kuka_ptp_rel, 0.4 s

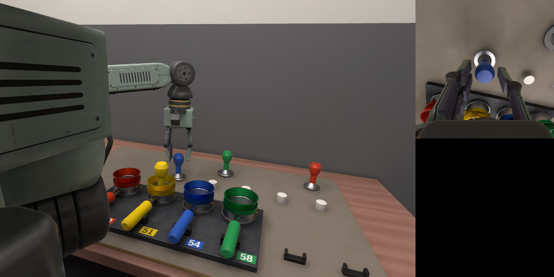R joints -62 104 78 107 73 97 116, 686 47 92, 0 0 -100, 27 -96 0, 45. Torso joints 570. Base. Camera 78 -225 336, 92 27 -27, 30 -95 6

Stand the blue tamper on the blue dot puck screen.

GRIP(25.1)
